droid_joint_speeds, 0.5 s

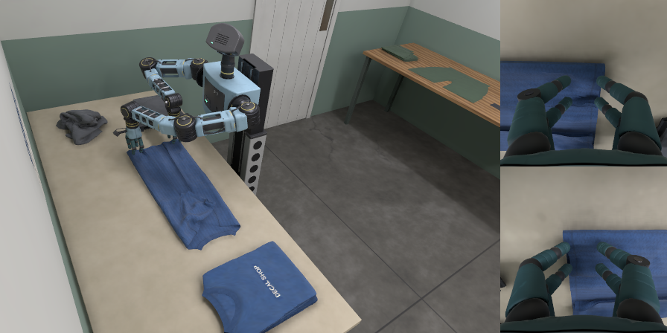R joints 79 47 -98 142 72 -86 5, 274 -114 52, 0 0 -100, -2 100 0, 36, tips 19 -26 131, 19 26 131, -19 26 131, -19 -26 131. L joints 78 -12 -88 54 -102 87 -23, 482 -111 50, 0 0 -100, 2 -100 0, 35, tips 19 26 131, 19 -25 131, -19 -26 131, -19 25 131. Torso joints 659. Base. Camera 853 1289 1148, -48 -60 -64, -84 54 12

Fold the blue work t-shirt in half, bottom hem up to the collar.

[-0.09, -0.04, -0.09, -0.06, -0.16, 0.05, 0.02, 0.67, 0.000, 0.000, 0.000, 0.000, 0.000, 0.000, 0.000, 0.000, 0.000, 0.000, 0.000, 0.000, -0.07, -0.02, -0.05, -0.08, -0.03, -0.08, -0.04, 0.69, 0.000, 0.000, 0.000, 0.000, 0.000, 0.000, 0.000, 0.000, 0.000, 0.000, 0.000, 0.000, 0.000, 0.000, 0.000, 0.000]
